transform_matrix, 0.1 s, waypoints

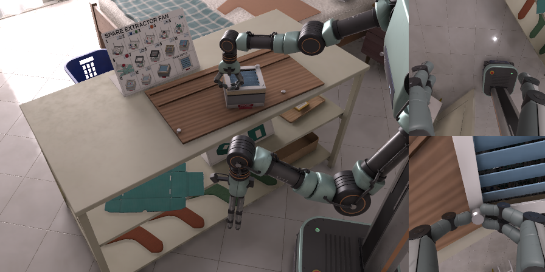R 640 -328 114, -1 0 -100, -99 -16 1, 11, tips 0 -15 129, 12 12 131, -12 14 131. L 512 318 193, 0 0 -100, 0 -100 0, 126, tips 0 75 145, 12 -74 147, -12 -74 147. Base. Camera 450 1028 1214, 15 -68 -71, -98 -20 -2
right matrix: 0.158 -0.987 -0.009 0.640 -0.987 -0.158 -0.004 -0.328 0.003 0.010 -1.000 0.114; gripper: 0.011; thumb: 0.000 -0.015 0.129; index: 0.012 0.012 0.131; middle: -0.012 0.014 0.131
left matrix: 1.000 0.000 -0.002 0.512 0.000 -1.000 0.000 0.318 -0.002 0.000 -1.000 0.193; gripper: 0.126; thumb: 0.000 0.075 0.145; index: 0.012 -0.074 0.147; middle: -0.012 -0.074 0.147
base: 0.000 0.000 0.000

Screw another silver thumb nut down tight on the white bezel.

right matrix: 0.155 -0.988 -0.004 0.641 -0.988 -0.155 -0.004 -0.328 0.003 0.005 -1.000 0.115; gripper: 0.000; thumb: 0.000 -0.011 0.127; index: 0.012 0.009 0.129; middle: -0.012 0.010 0.129
left matrix: 1.000 0.000 -0.001 0.512 0.000 -1.000 -0.001 0.318 -0.001 0.001 -1.000 0.192
